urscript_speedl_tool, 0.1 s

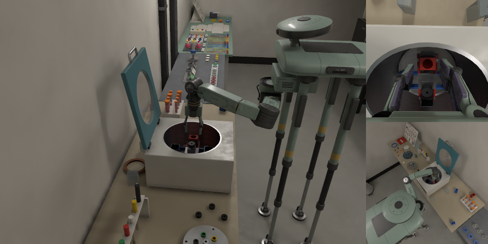R 49 850 1335, -1 100 1, 99 1 -12, 60. Base. Camera 1036, 0 52 86, 100 0 0

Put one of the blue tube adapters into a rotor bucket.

speedl(in_tool([0.146, -0.092, -0.107, 0.00, 0.00, -0.31]), a=5)
rq_move(128)
set_base([0.000, 0.000, 0.00])
